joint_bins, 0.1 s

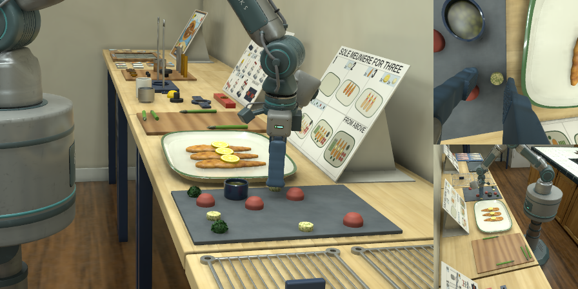R joints 26 49 95 15 37 -16, 572 -221 44, 6 15 -99, 38 91 16, 50. Torso joints 261. Base. Camera 62 -1434 430, 29 93 -25, 96 -29 3

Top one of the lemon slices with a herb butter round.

128 128 128 128 128 128 141 128 128 128 128
